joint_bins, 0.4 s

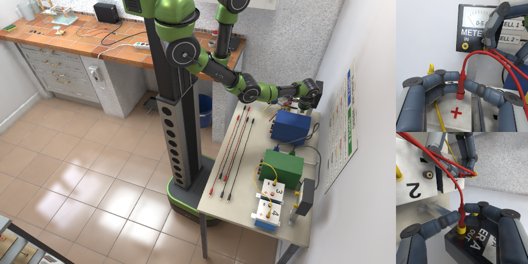R joints -45 40 42 8 -70 -61, 493 338 174, -12 78 -61, -22 58 78, 4, tips 0 -11 128, 12 11 130, -12 10 130. L joints 52 -15 71 98 -79 -35, 435 374 126, 96 28 1, 28 -96 0, 5, tips 0 10 126, 12 -11 130, -12 -12 130. Torso joints 836. Base. Camera 531 -876 1180, -34 56 -76, 87 48 -4

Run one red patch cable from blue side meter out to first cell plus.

128 129 126 128 129 128 0 128 128 128 128 128 128 128 128 128 128 128 127 128 128 127 0 128 128 128 128 128 128 128 128 128 128 128 128 128
